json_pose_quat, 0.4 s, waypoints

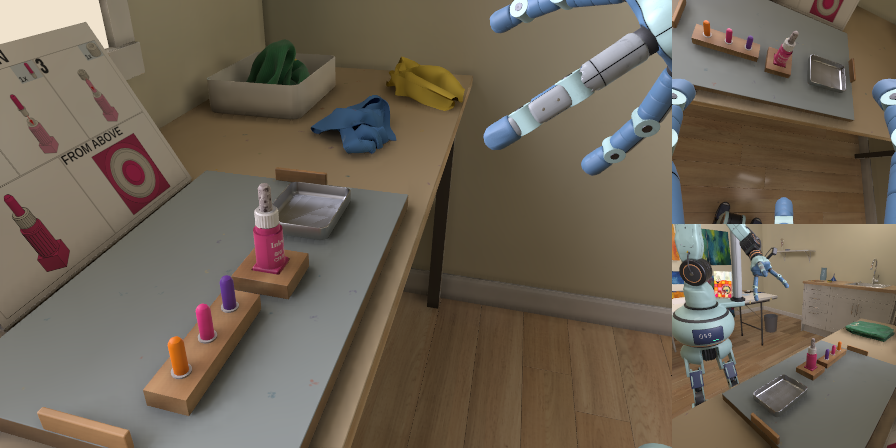R 291 230 283, 75 1 -66, 0 -100 -2, 142, tips 0 -82 147, 71 41 147, -71 41 147. Base. Camera 188 667 417, 49 -72 -50, -83 -55 -2
{"arm": {"position": [0.291, 0.230, 0.283], "rotation": [0.008, -0.912, 0.002, -0.411], "gripper": 0.142, "thumb": [0.000, -0.082, 0.147], "index": [0.071, 0.041, 0.147], "middle": [-0.071, 0.041, 0.147]}, "base": [0.000, 0.000, 0.000]}

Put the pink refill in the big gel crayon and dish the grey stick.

{"arm": {"position": [0.293, 0.232, 0.282], "rotation": [0.007, -0.912, 0.002, -0.410]}, "base": [0.021, 0.021, 0.027]}
